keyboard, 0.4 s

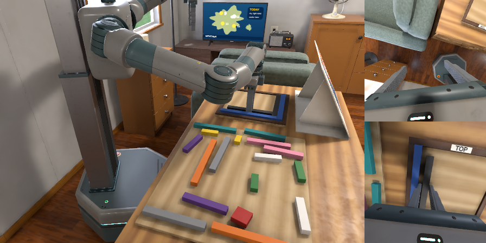R 283 565 1046, 0 100 0, 37 0 93, 26. L 45 303 1570, 0 100 0, 7 0 -100, 128. Base. Camera 595, -2 51 86, 100 3 0

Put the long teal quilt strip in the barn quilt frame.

R> d1 r4 w2 k9 j4
